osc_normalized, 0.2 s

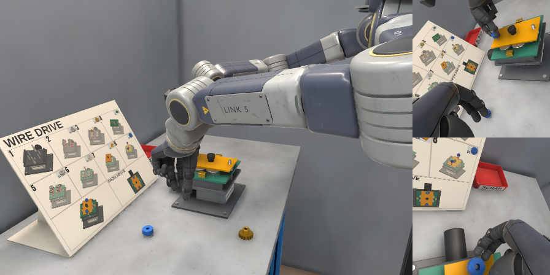R 547 -4 141, -17 15 -97, 75 -62 -22, 28, tips 15 25 125, 23 67 125, 6 68 125, -10 40 65, -22 40 57. L 452 269 171, 0 0 -100, -71 70 0, 31, tips 15 -24 125, 24 -70 125, 6 -70 125, -10 -40 66, -22 -39 59. Base. Camera 194 794 486, 34 -88 -33, -93 -36 0

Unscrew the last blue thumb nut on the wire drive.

[-0.002, -0.003, -0.001, 0.016, 0.001, -0.711, 0.43, 0.000, 0.000, 0.000, 0.000, 0.000, 0.000, 0.000, 0.000, 0.000, 0.000, 0.000, 0.000, 0.006, -0.007, 0.010, 0.000, 0.000, 0.000, 0.000, 0.000, 0.000, 0.34, 0.000, 0.000, 0.000, 0.000, 0.000, 0.000, 0.000, 0.000, 0.000, 0.000, 0.000, 0.000, 0.000, 0.000, 0.000, 0.000, 0.000, 0.000]
